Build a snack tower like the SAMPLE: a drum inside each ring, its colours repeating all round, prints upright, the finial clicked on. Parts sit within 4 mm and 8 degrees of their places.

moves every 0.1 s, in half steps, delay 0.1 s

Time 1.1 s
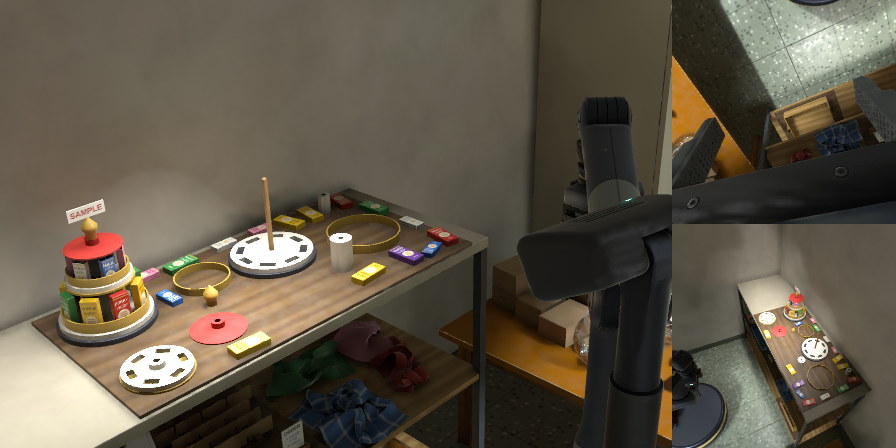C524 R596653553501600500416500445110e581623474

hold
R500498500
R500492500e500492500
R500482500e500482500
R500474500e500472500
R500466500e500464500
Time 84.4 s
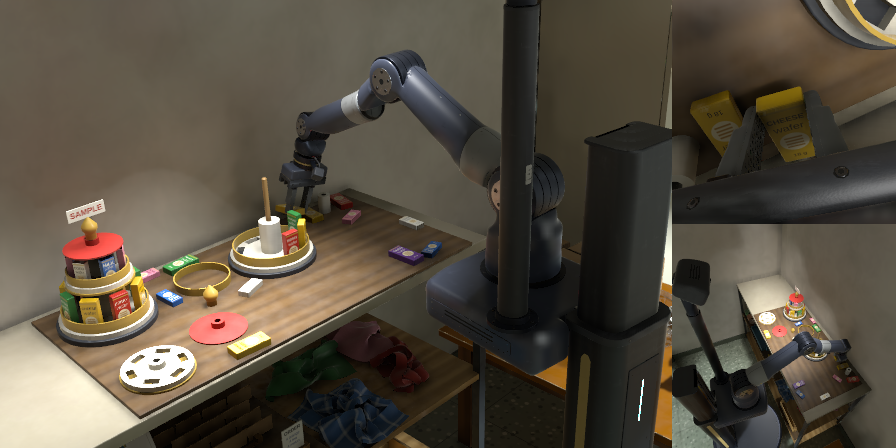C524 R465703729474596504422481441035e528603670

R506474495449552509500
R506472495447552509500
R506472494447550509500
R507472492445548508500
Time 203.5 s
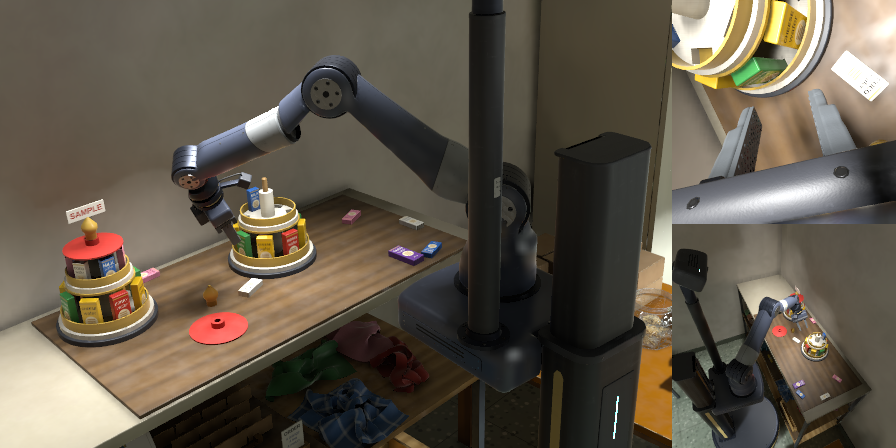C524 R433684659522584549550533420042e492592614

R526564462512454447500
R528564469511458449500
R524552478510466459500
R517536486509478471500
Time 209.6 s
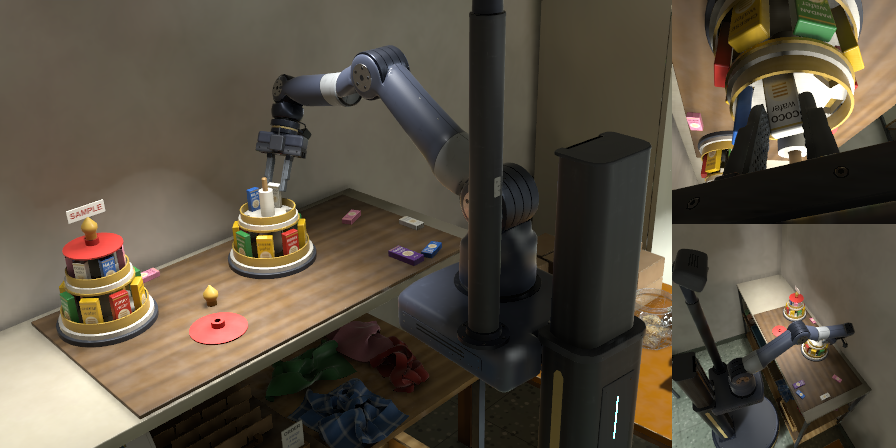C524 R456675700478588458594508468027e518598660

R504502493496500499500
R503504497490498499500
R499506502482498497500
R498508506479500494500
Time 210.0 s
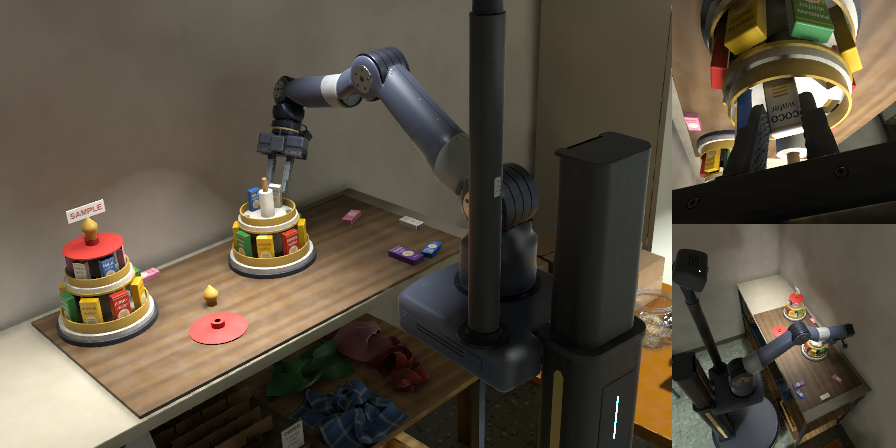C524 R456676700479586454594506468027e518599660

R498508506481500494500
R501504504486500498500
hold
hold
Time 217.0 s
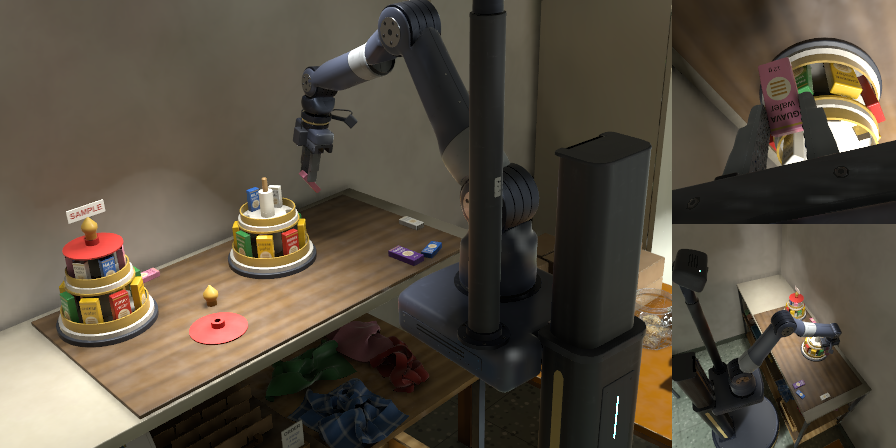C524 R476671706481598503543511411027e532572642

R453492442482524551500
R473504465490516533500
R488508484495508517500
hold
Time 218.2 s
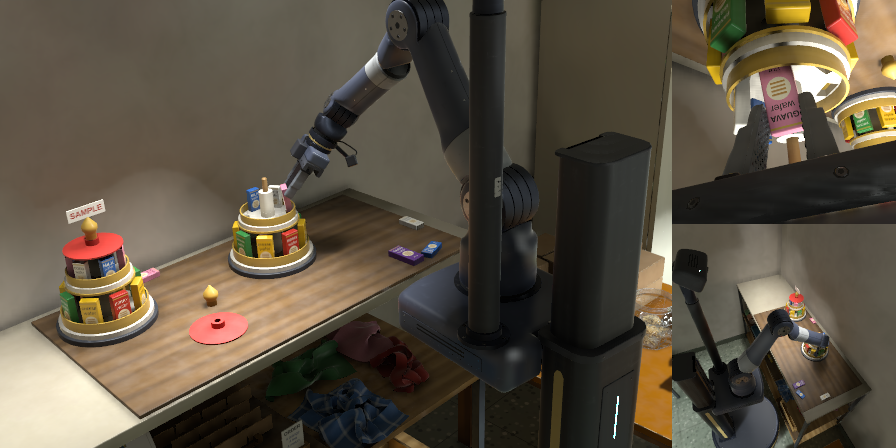C524 R463674690441580495519508402027e535570640

R499506496
R496502493499500502500
R497502495499500504500
R502504499493500508500
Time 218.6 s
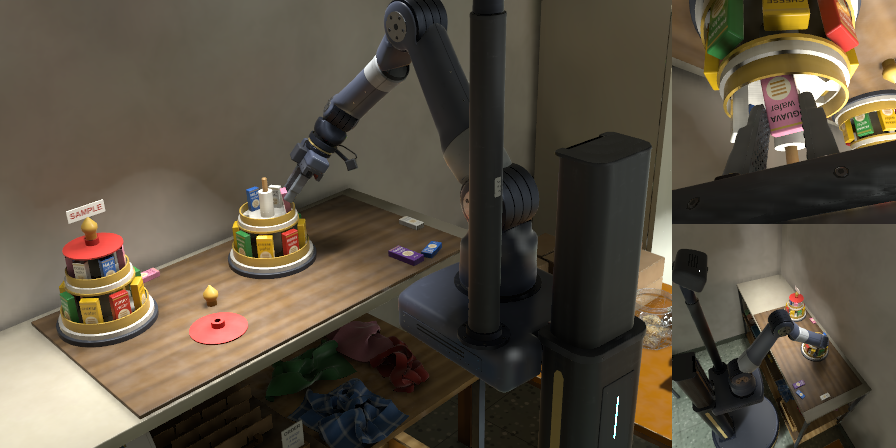C524 R463675689440580496518508402027e534570641

R505506504488498513500
R506506506485498514500
R506506506488500513500
R507502504493500510500
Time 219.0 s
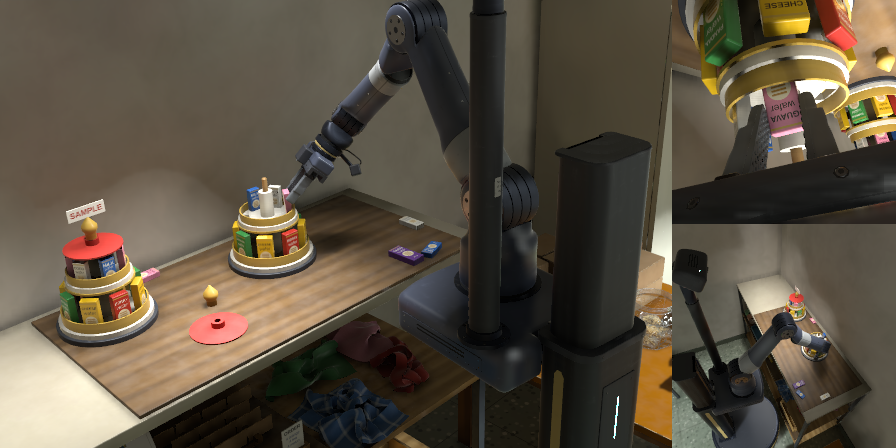C524 R464677690434574488519501402027e535573645

hold
hold
hold
hold
R502498501500500500515
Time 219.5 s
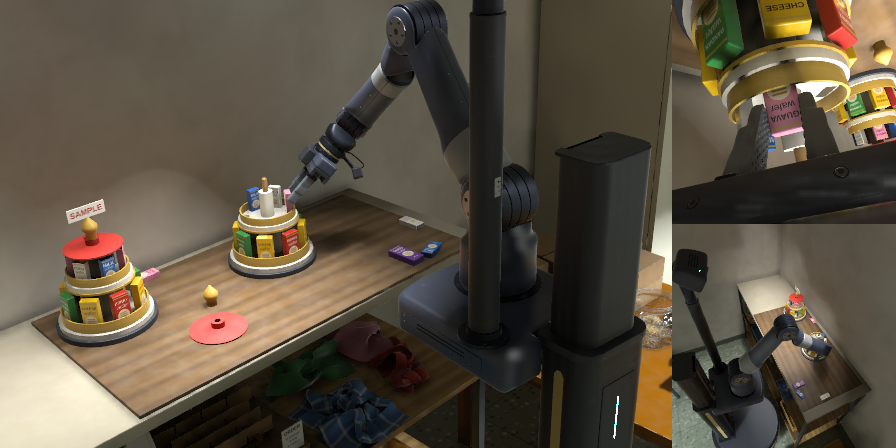C524 R464677690431572487519500402027e535574647

hold
hold
hold
R501494498
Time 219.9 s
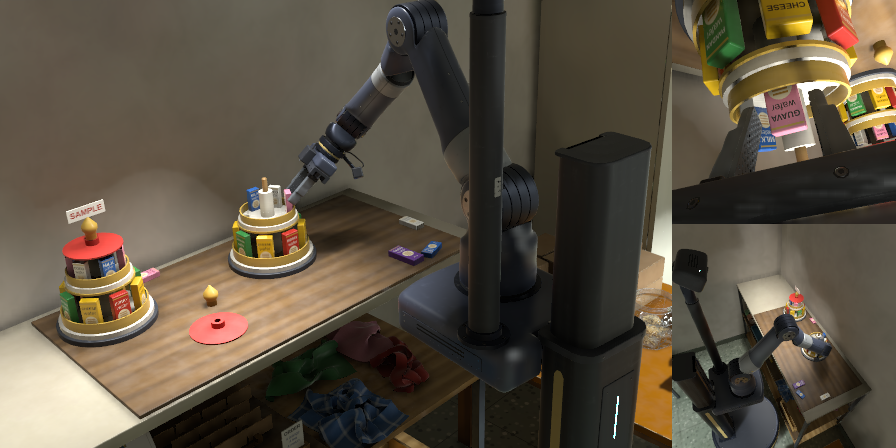C524 R464677691431572487519500402042e535574647

R501486498
R504472499498500499500
R508456500497500497500
R523456507491504489500
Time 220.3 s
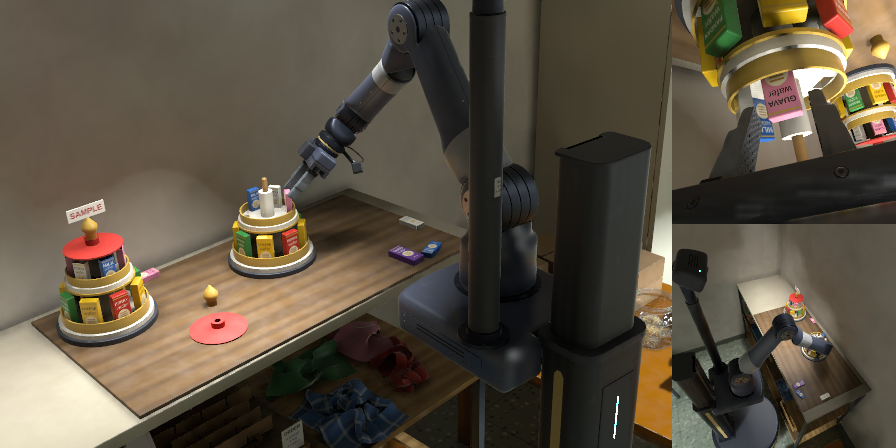C524 R465673691432572486519499402042e536573646

R547468518481510480500
R570490532475514467500
R586514539469518457500
R595532544468522453500
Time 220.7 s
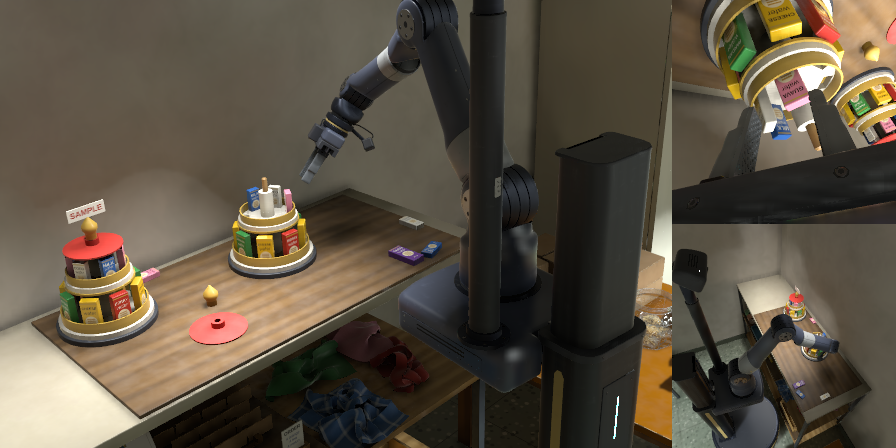C524 R476668696445581480508481402042e540571645

R599542545470524449500
R597548544473526446500
R595552544477528445500
R596554542480528444500
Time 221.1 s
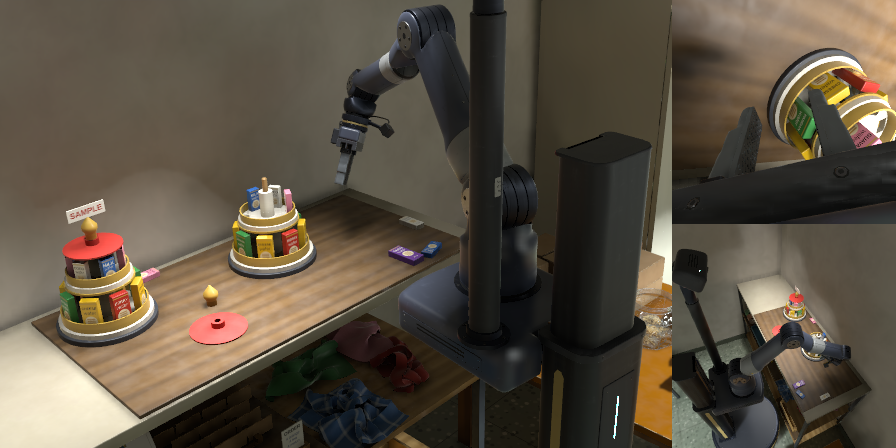C524 R497677706474591468478463410042e541578656

R594556541484526443500
R592560541488526442500
R590562540493528441500
R589564538497526441500
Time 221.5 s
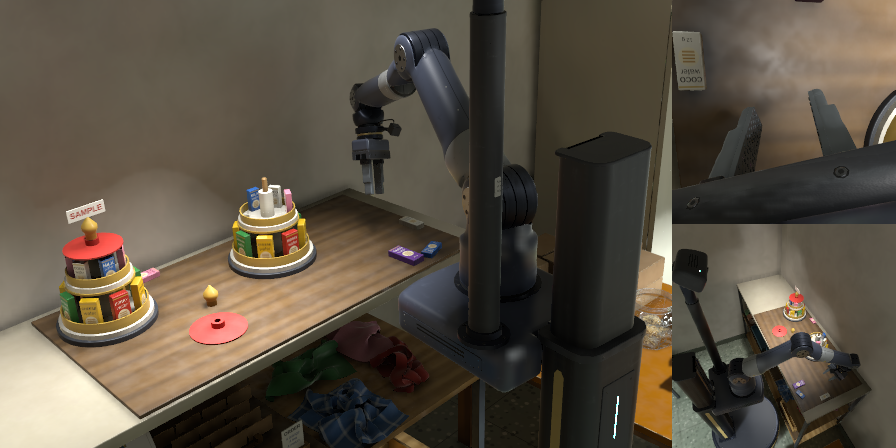C524 R518689715506591460445470422042e539592668

R581566535501524444500
R565558528503520451500
R543544517502512465500
R523526507502506480500
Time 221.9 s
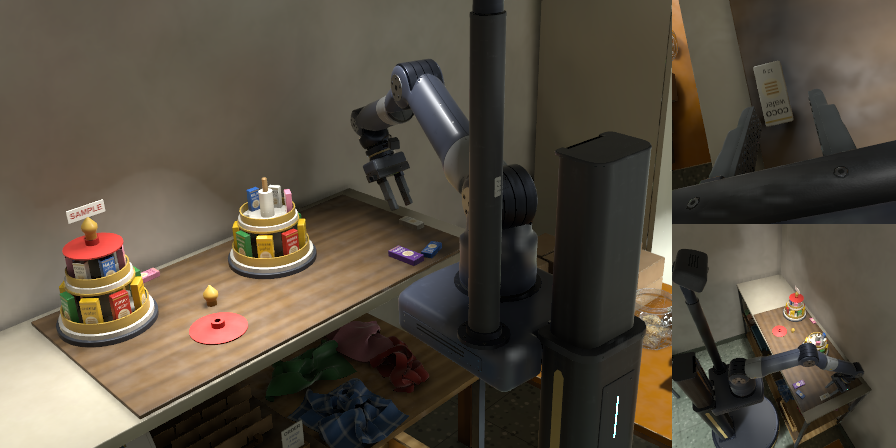C524 R532701722531585457426493433042e538610677

R510512501
R502502499
hold
hold
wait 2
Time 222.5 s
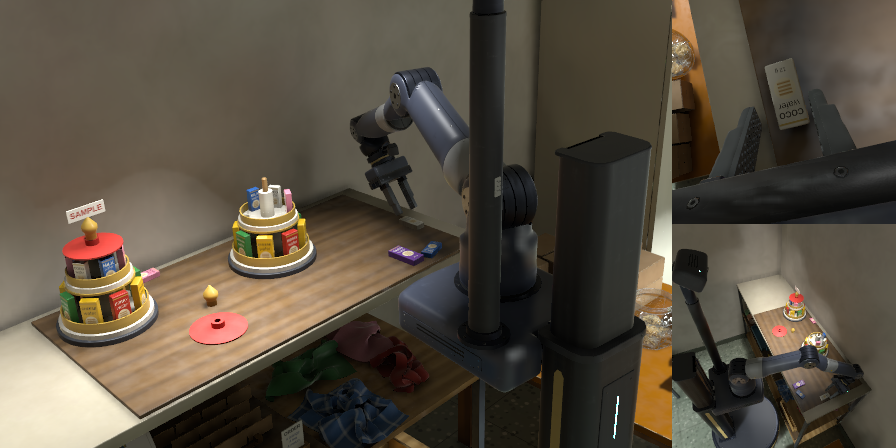C524 R535704723538582457424500435042e537615679

R499498498
hold
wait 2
R501506496
R502514492
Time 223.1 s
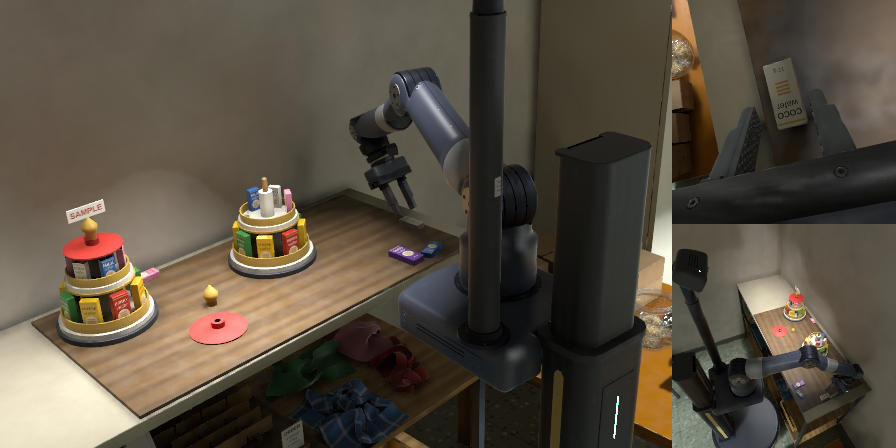C524 R535704723538582457424500435042e537615679

R502520492
R502524494
R501520496
R501514498
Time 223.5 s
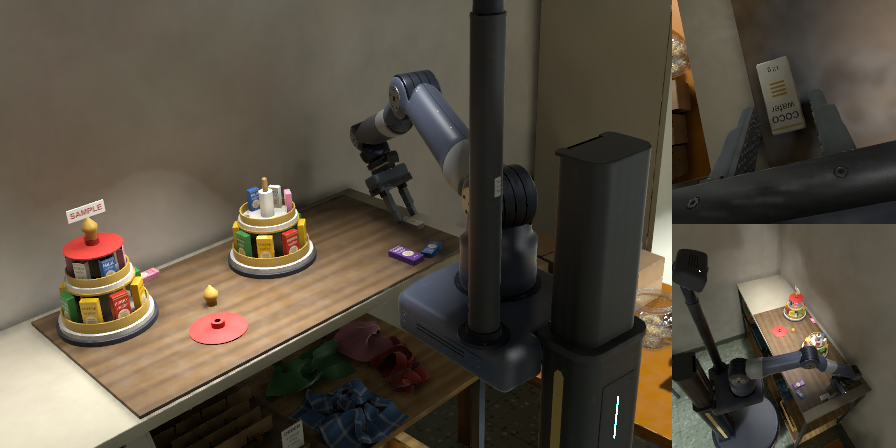C524 R535709722538582456424500435042e537616679

hold
hold
hold
R502498499500500500481
hold
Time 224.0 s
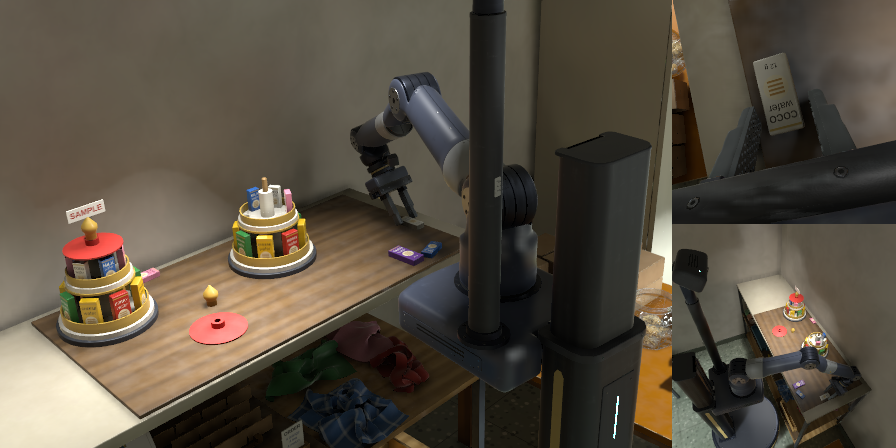C524 R535711722538582457424500435042e537618679

hold
hold
hold
hold
R501494498500500500495
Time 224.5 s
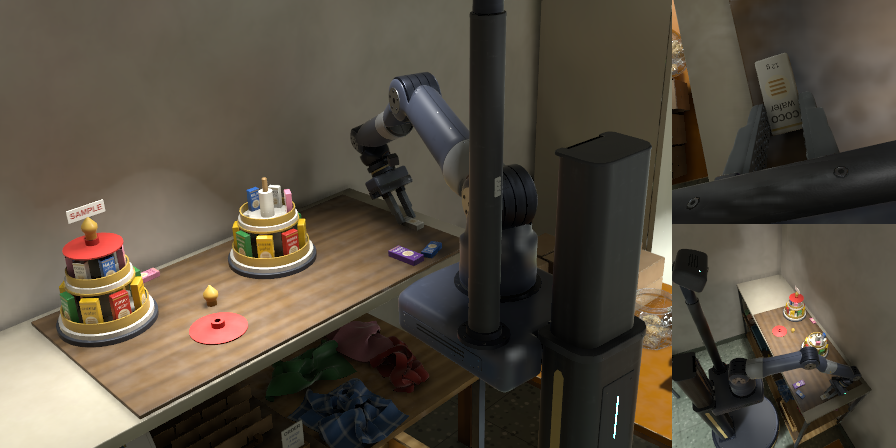C524 R535711722538582456424500435027e537618680

R499484498
R488470492
R470458482
R450450466502500499500
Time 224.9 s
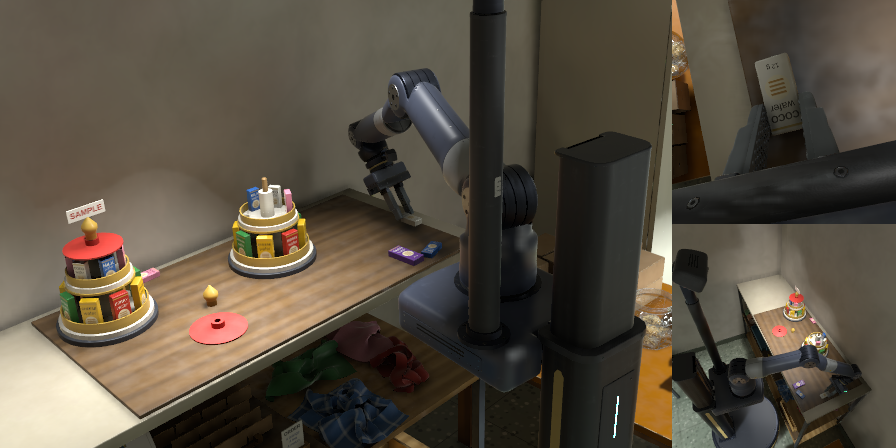C524 R533706721538582456424500435027e536615679

R434448448506502495500
R424444435517506486500
R425444431530512476500
R424440428544516472500
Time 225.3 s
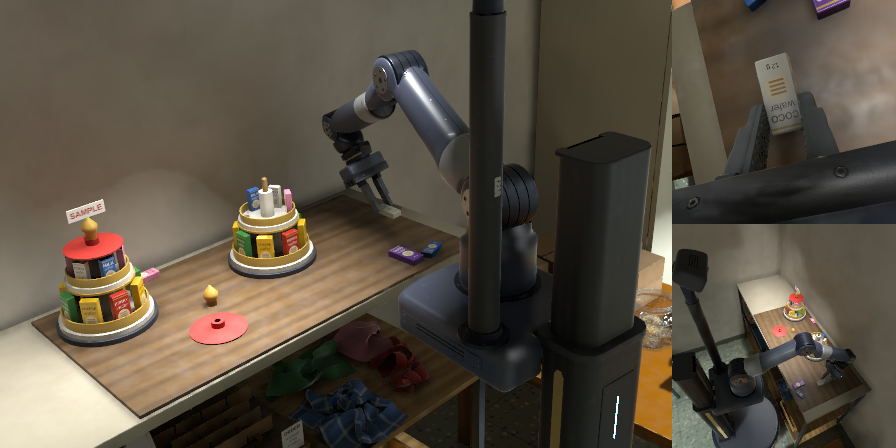C524 R518695710543583464423513438027e529603670

R426440433552520472500
R423440437560520476500
R421442442562520483500
R414442446566518491500
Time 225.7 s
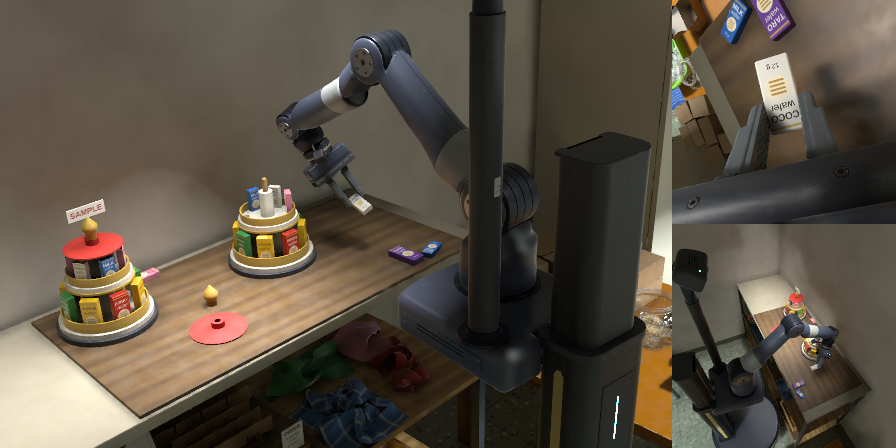C524 R501682696556582492422549462027e518588651

R410444452567518500500
R409448455567516508500
R403450460568516517500
R402458466563514526500
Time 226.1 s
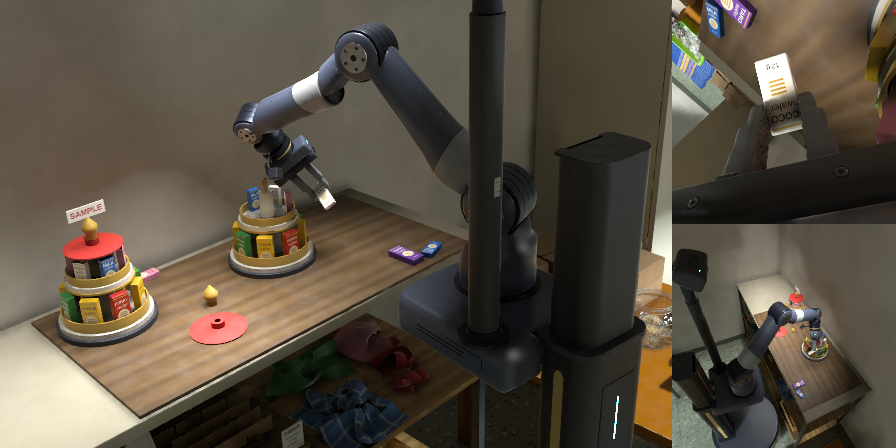C524 R480670685556579526418558501027e510581633

R398466471561512533500
R396480477555510538500
R405498483547506539500
R422510489538504535500
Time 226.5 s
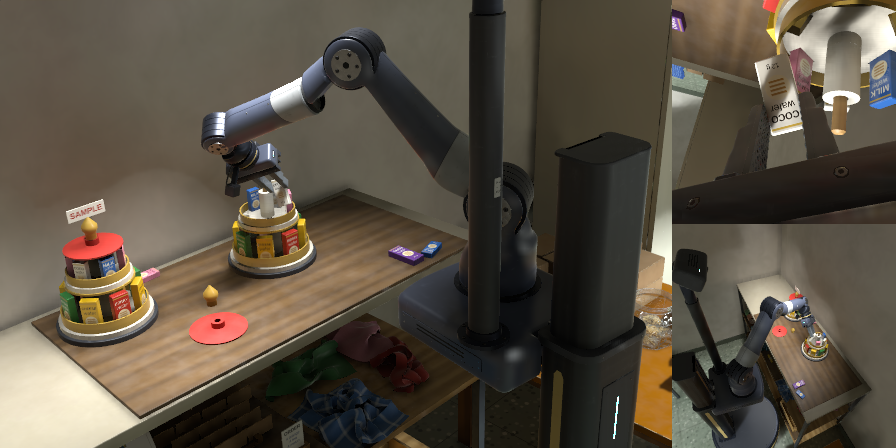C524 R457664680540572556409529529027e504581621

R454516494524502524500
R477514499510500514500
R494506500
R500500500501500502500
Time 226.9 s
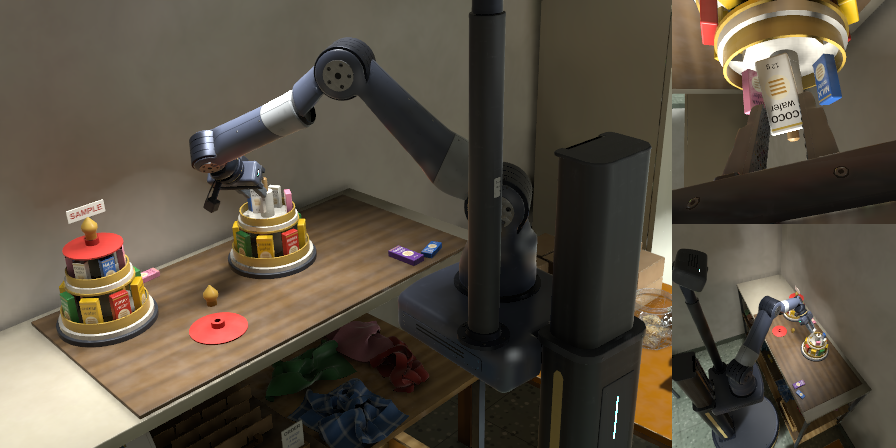C524 R447667678530568566406510533027e500584617

hold
R504498499
R504504501498502499500
R501518502498504499500
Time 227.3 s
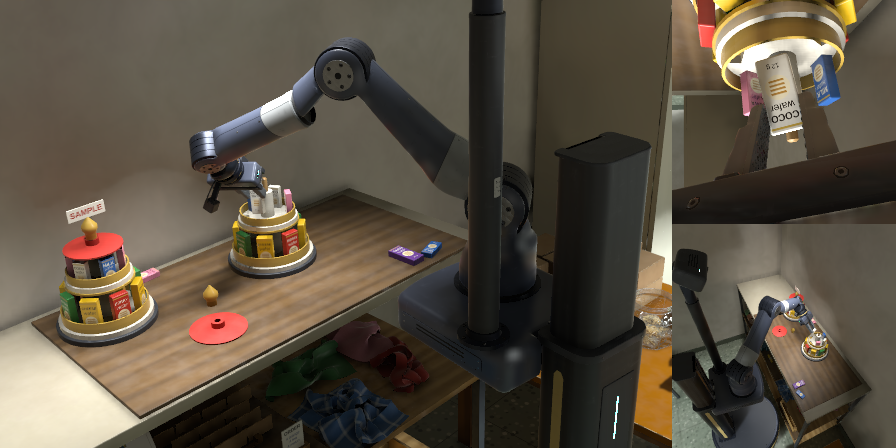C524 R447667678529568567406509533027e500584617

R499526502498504499500
R499524498500502500500
R500518494
R502516494
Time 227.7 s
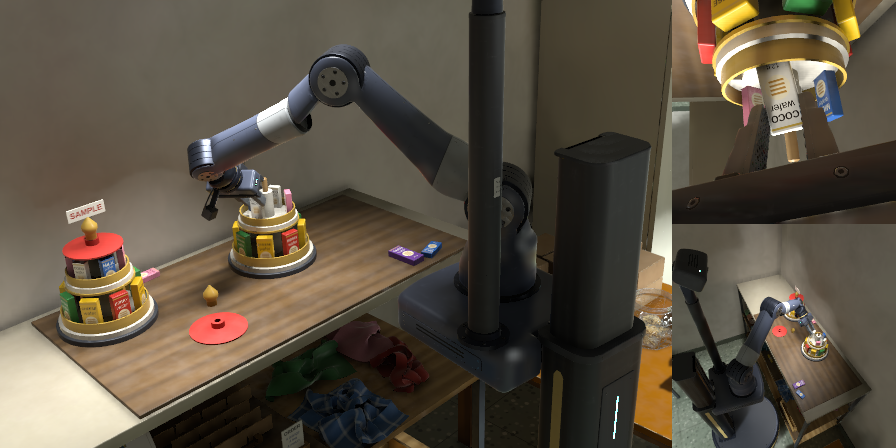C524 R446673678531569566407509535027e497587618

R502510501
R501504509
R501504509502500501500
R501502502506500500500
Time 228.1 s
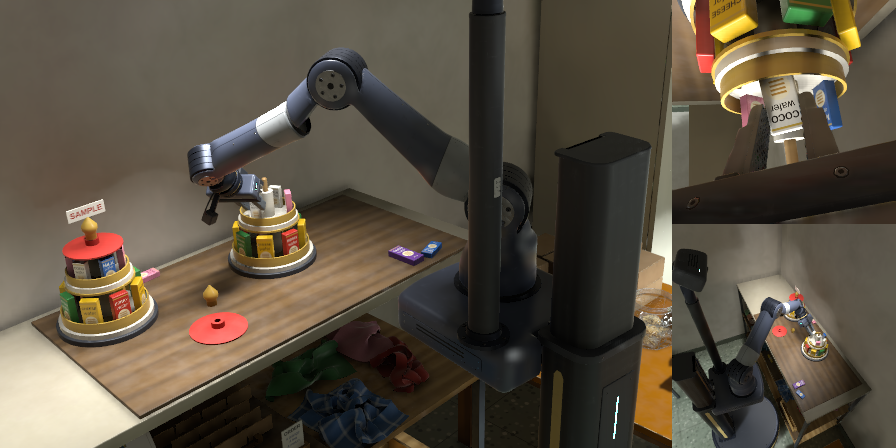C524 R446675679531569565407509535027e496589619

R503504497514498502500
R506506494519498506500
R507506492519496506500
R507502492513496504500
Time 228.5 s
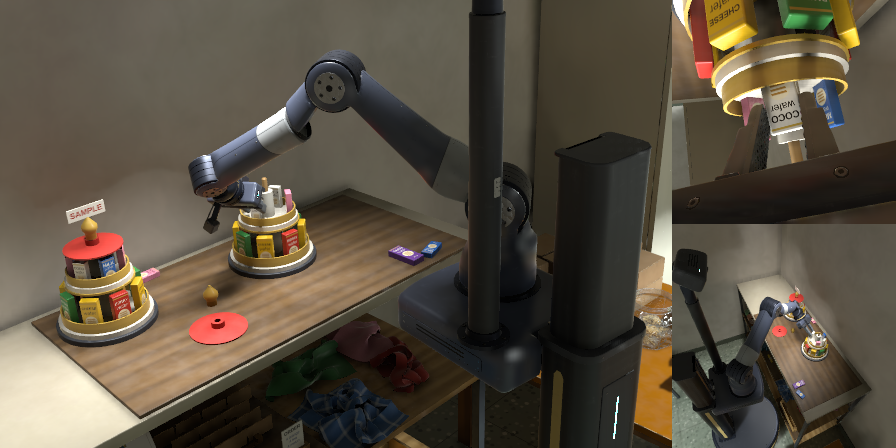C524 R446676678529562573406504535027e495589617

R506502494508498502500
R503500497504500501500
R502500499
hold
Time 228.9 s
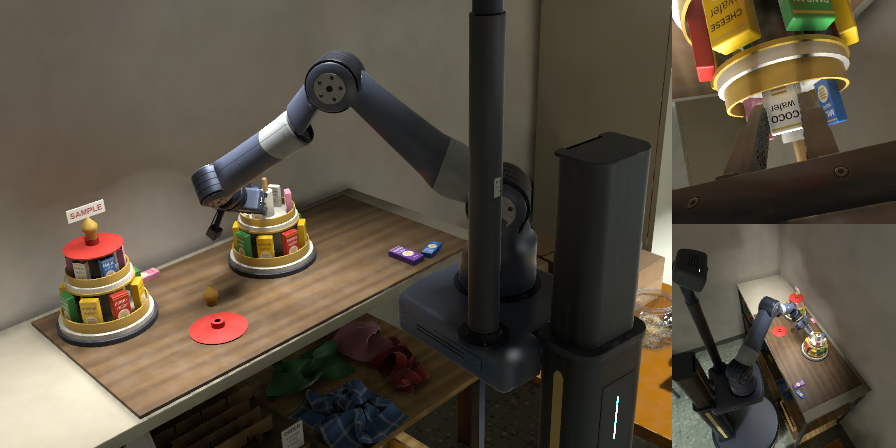C524 R447676677527558577406500533027e495589615

hold
hold
R502500501500500500515
hold
